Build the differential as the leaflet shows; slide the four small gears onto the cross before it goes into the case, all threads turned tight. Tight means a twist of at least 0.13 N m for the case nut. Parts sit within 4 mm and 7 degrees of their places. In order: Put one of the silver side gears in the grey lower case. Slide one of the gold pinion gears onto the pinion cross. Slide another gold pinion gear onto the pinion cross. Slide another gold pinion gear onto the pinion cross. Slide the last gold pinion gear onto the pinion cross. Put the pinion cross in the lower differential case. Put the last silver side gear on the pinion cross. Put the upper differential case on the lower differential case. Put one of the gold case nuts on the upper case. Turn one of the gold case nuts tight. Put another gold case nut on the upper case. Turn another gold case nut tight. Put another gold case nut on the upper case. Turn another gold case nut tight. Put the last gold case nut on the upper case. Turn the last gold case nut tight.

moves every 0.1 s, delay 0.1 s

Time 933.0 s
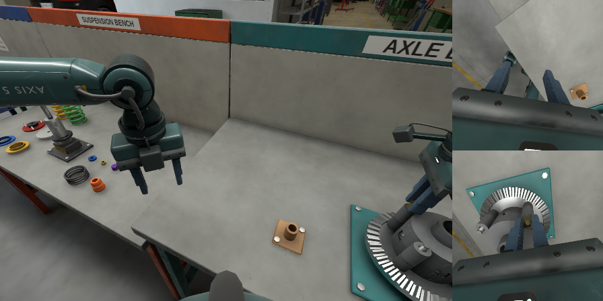C540 R597586309500600500545500589016e636537245 L469580317500600500593500536058e398519292

hold
R501500501500499500510
R501500500500499500508
hold
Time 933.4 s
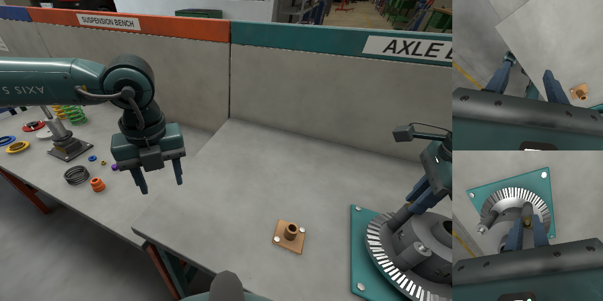C540 R597586309500600500545500589026e636537245 L469580317500600500593500536058e398519292

R500500500
R499500500500496500500
R499500500500476500500
R500500500500454500500
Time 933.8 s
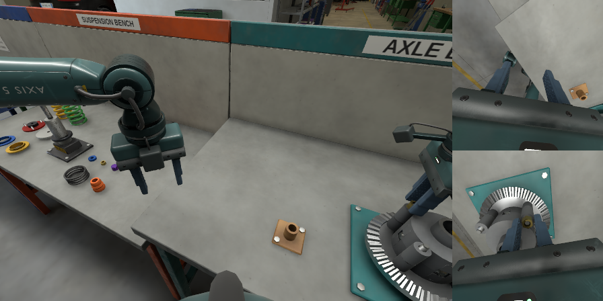C540 R597586309500600500530500595024e636537245 L469580317500600500593500536058e398519292

R501500500500445500500
R500500500500443500500
R500500500500443500500e499498500
R500500500501443500500
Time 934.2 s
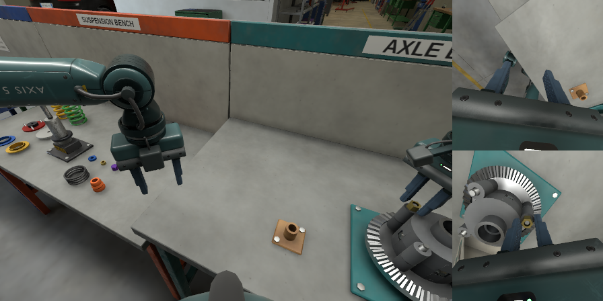C540 R597587309500600499448501585024e636537246 L469580317500600500593500536058e398519292

R500500500501443500500
R500500500500443500500
R500500500500443500500
R500500500500444500500
